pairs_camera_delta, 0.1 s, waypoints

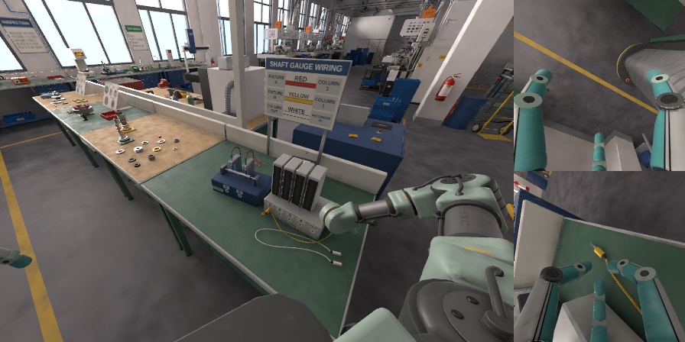R 388 203 719, 60 23 77, -51 85 14, 27, tips 0 -21 147, 18 11 146, -18 11 147. L -478 174 264, 0 80 60, 91 -25 33, 142, tips 0 82 147, 71 -41 147, -71 -41 147. Base. Head -24 37. Camera 656, 0 -80 -60

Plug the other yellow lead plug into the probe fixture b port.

R: position x=+9 y=+2 z=+12 rotation rx=+0.0 ry=-0.3 rz=+0.1 grip=+1 index index_x=+1 index_y=+0 index_z=+1 middle middle_x=+0 middle_y=+0 middle_z=+0 | L: position x=+0 y=+1 z=+0 rotation rx=+0.1 ry=+0.0 rz=+0.0 | base forward=+0 left=+0 turn_left=+0.0
